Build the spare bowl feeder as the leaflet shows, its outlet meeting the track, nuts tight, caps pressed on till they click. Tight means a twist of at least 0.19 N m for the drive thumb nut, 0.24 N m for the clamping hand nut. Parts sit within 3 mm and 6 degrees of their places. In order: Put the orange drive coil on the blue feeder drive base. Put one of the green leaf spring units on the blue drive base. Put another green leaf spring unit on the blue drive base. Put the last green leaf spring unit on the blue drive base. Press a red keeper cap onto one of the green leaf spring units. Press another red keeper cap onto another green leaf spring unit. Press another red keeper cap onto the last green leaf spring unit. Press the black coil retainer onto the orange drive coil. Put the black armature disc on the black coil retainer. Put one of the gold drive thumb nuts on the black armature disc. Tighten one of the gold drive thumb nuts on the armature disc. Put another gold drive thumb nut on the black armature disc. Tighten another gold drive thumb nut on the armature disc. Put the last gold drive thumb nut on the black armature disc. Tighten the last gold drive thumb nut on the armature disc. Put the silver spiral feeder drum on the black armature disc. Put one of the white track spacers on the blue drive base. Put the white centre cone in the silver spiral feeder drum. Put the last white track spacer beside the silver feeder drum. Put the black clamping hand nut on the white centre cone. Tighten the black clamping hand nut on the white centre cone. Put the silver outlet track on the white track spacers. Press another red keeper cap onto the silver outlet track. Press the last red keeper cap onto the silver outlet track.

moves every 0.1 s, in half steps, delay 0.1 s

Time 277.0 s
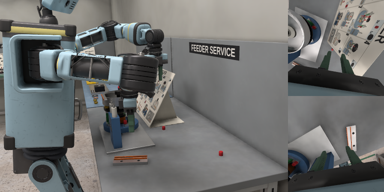C515 R484601499500600500502500400061e498533427 L512569583500600500591500541031e453504631

R488562422500506500500
R490552438500506500500
R493540456
R495528473
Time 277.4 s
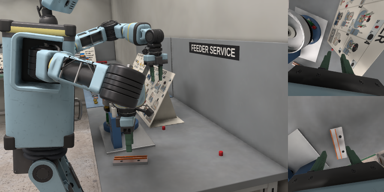C515 R482613485499600500498500400061e488537412 L512569583500600500591500541031e453504631

R498516488
hold
hold
hold
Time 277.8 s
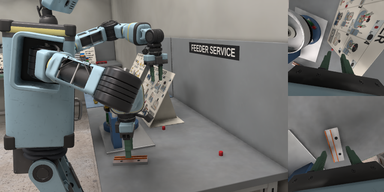C515 R482616482499600500498500400061e485539409 L512569583500600500591500541031e453504631

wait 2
R501506502
R501512502
R501524502499502498500
R501532502
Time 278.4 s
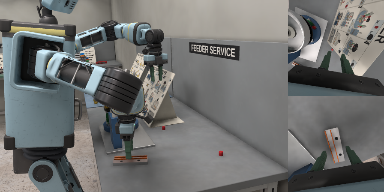C515 R482618482500600500498500400061e485539409 L512569583500600500591500541031e453504631

R500534500
R500530500
R500520500
R500510500
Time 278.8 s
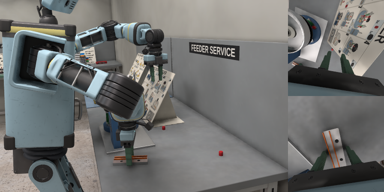C515 R482625483500600499497499400061e486543411 L512569583500600500591500541031e453504631

hold
hold
R500500500500500500460
R500500500500500500460
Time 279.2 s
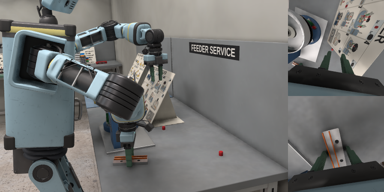C515 R482625483500600500497500400060e486544411 L512569583500600500591500541031e453504631

R500500500500500500460
R498500501500500500460
R500500500500500500490
R500500500500500500490
R500500500500500500490
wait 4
R500496500e503492501
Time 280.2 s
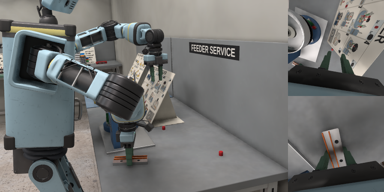C515 R482625483500600500497500400043e486544411 L512569583500600500591500541031e453504631

R500488500500498500500e504488500
R499470507500492500500
R498454513500484500500
R499434523502472499500
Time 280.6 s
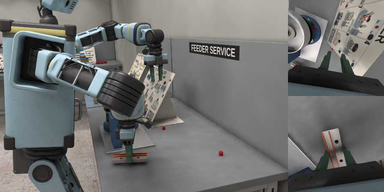C515 R482621483500600500501500400043e487542411 L512569583499600500591501541031e453504631

R496422531500462500500
R496416539500452500500e531456533
R496414543501446502500e532450539
R495412546501444502500
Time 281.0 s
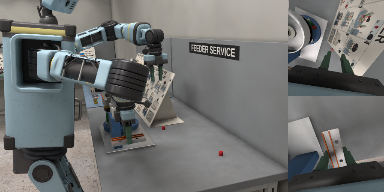C515 R480604490501600500531500405043e491535415 L512569583500600500591500541031e453504631

R495412546500444500500
R493412547500444500500
R495414546500444500500
R496416548501442502500
